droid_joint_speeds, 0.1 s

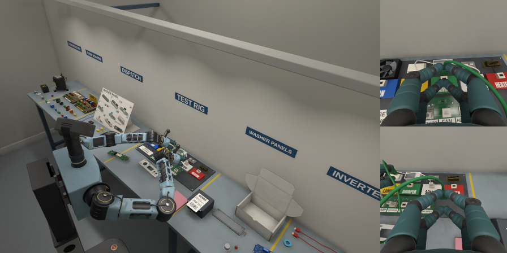R joints 71 31 -69 104 38 -74 144, 612 -52 190, 73 19 -65, 25 -97 0, 0, tips 19 -8 131, 19 8 132, -19 5 131, -19 -4 131. L joints 60 28 -57 90 21 -76 147, 678 151 150, 77 9 -63, 13 -99 2, 1, tips 19 9 131, 19 -8 130, -19 -5 132, -19 5 132. Torso joints 708. Base. Camera -41 -960 1219, 51 65 -57, 81 -59 5

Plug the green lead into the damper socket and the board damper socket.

[-0.12, -0.23, -0.13, -0.29, -0.21, 0.11, 0.14, 1.00, 0.000, 0.000, 0.000, 0.000, 0.000, 0.000, 0.000, 0.000, 0.000, 0.000, 0.000, 0.000, -0.13, -0.14, -0.09, -0.36, -0.17, 0.30, 0.11, 1.00, 0.000, 0.000, 0.000, 0.000, 0.000, 0.000, 0.000, 0.000, 0.000, 0.000, 0.000, 0.000, 0.000, 0.000, 0.000, 0.00]
